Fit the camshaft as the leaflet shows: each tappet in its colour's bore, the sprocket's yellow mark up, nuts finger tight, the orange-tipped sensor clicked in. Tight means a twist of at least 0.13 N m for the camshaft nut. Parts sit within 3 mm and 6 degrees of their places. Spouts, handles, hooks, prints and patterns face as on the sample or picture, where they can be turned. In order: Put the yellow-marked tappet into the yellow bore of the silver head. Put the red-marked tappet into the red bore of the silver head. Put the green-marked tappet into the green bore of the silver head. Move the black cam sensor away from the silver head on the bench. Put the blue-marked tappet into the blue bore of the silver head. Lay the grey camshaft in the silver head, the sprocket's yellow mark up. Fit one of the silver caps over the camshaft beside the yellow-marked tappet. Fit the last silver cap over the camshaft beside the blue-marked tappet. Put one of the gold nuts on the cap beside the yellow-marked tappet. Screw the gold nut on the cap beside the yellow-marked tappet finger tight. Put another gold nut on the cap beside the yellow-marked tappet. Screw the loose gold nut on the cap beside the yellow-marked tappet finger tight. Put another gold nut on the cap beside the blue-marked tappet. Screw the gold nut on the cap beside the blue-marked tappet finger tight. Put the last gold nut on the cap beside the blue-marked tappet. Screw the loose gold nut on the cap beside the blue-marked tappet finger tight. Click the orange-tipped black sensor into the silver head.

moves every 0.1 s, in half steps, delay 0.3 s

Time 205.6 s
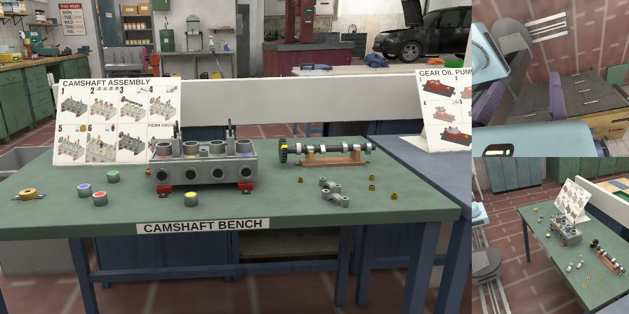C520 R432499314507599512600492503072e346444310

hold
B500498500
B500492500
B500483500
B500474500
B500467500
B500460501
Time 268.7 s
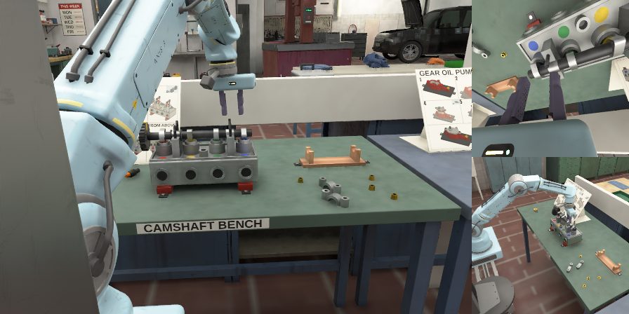C520 R494551467505600500403505524031e476480389

R577542496512578517500
R579546495511580519500
R577544496509580520500e551528497
R575544497508578523500
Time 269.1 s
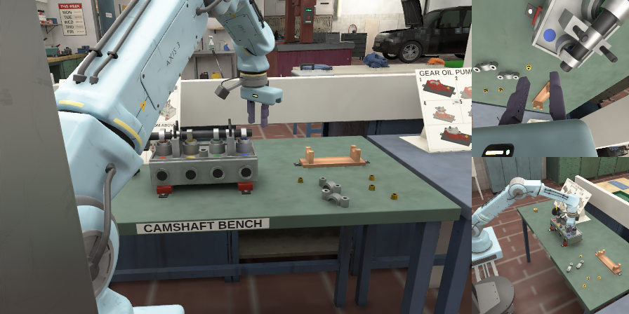C520 R511558466499600510434492575031e484482388

R577544496507578525500
R576544494505576526500
R574544495503576527500
R577546496502576530500
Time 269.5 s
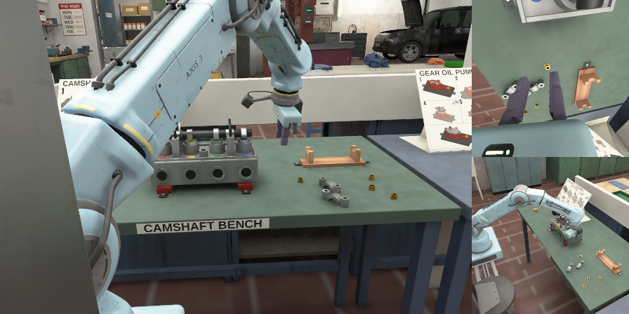C520 R528568465492598519491480598031e494488387

R577546496503576531500
R575544497501574532500
R571540496499568531500
R556534497499552527500
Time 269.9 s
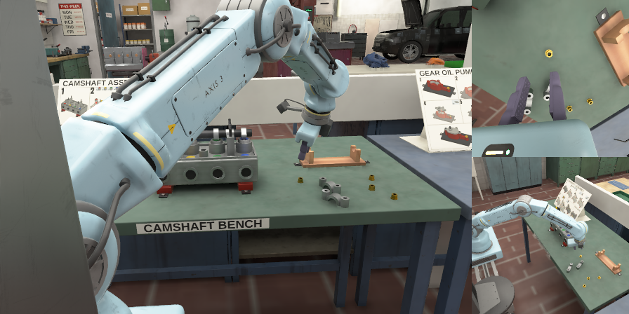C520 R544578464485595529550482585031e505498388

R540524497500538520500
R519510498500520509500
R506502499499506503500
R500500500
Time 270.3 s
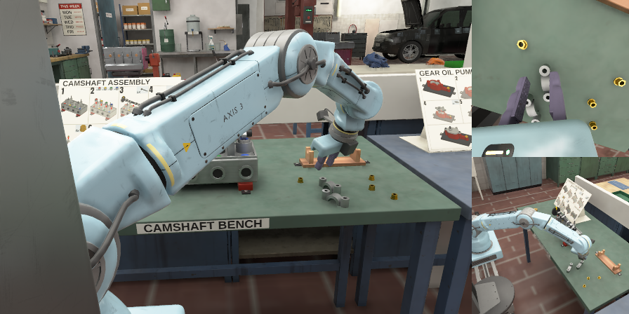C520 R558586463480591536585497553031e514512388

hold
R498504501
R491520504
R484536507
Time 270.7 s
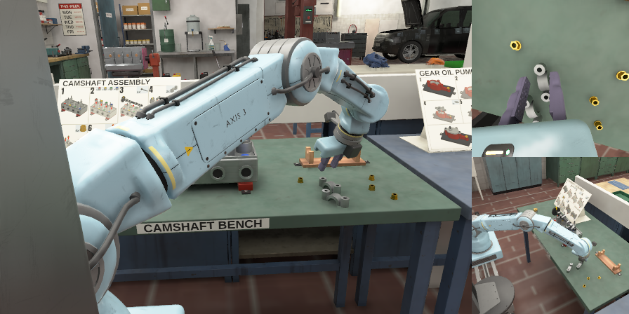C520 R560587463480591537588500548031e516515388

R485540507
R490532502
R496528500500502500500
R496526500
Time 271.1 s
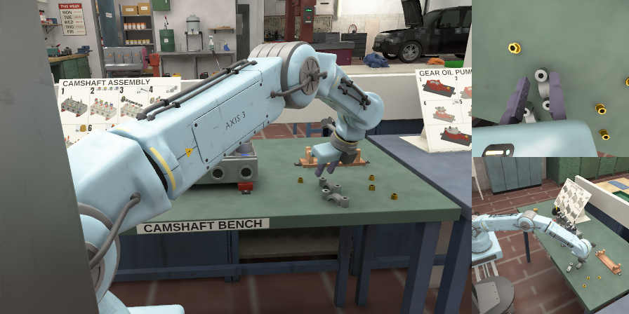C520 R558592464480591537588500548031e516517389

R497516499
hold
hold
hold
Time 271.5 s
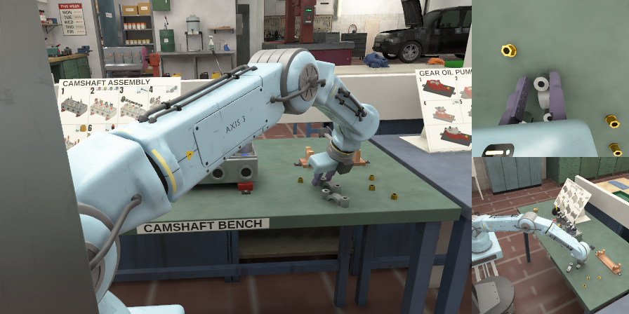C520 R556598464480591537588500547031e515519390

R499500498500500500480
R497498499
hold
hold
hold
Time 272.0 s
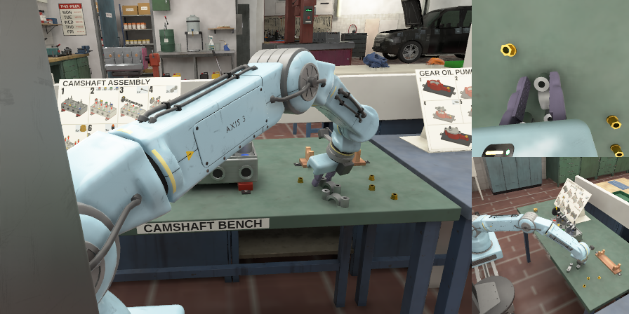C520 R556598464480591537588500547026e515519390

hold
hold
R500494500
R496470500
R483446501
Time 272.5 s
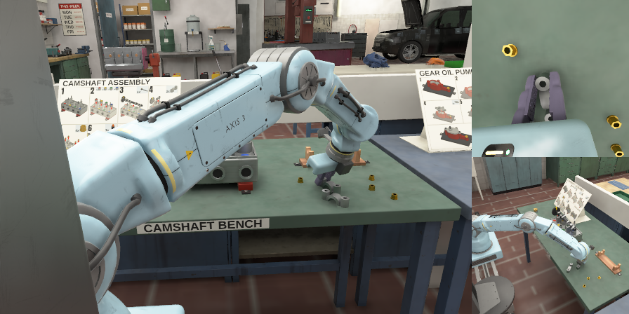C520 R556598464480591537588500547018e515518390

R457430506500504500500
R432428511500510500500
R418426513497512499500
R416428514497510499500
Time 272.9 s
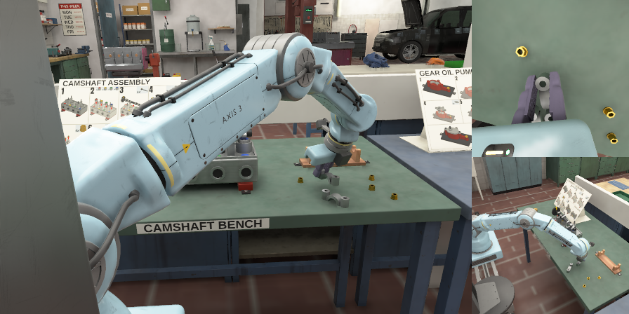C520 R553590464480591537589500547018e514514389

R416430514498510501500
R416430514498510501500
R418428513500510500500e437440487
R416430514500510500500e438444484
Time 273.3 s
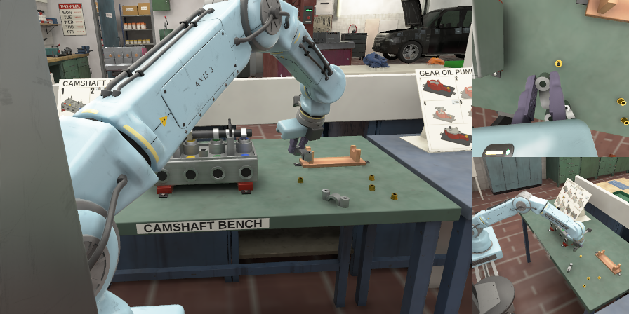C520 R536574467484591538592500539018e500495389

R415432512500512500500
R411438516500512500500
R404452517498512501500
R400468517498514501500
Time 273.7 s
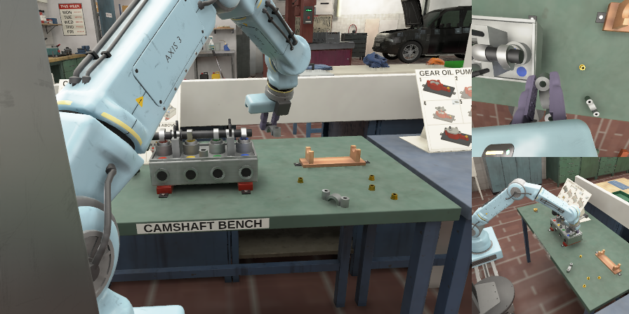C520 R518559470487591539595500531018e486482386

R394484518500514500500
R393494516500514500500
R392500518500514500500
R392502518500514500500
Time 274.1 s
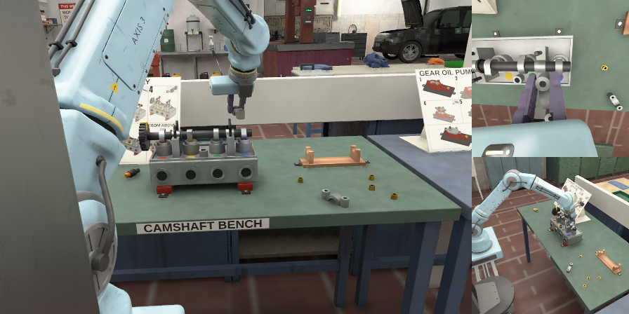C520 R496549474491591540598500522018e470474385

R394504518500514500500
R402504516502512499500
R429514513502508499500
R459520507500506500500
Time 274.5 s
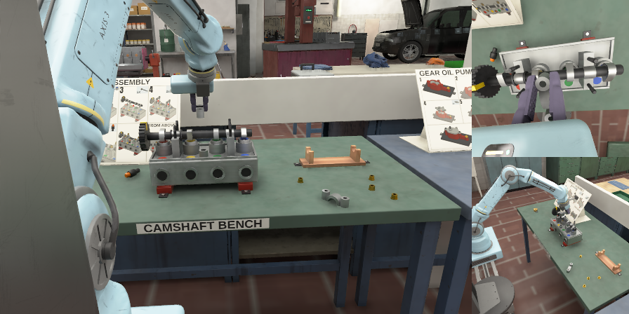C520 R476549478495591541599500512018e453471385

R484516503
hold
hold
hold
